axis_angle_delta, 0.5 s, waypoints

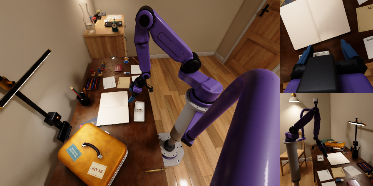R 389 137 88, 36 28 -89, 60 -80 -1, 94. Camera 29 479 674, 42 -51 -75, -78 -63 0

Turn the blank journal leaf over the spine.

position: -0.1 -0.1 0.8; rotation: -0.63 0.78 -0.01 2.4
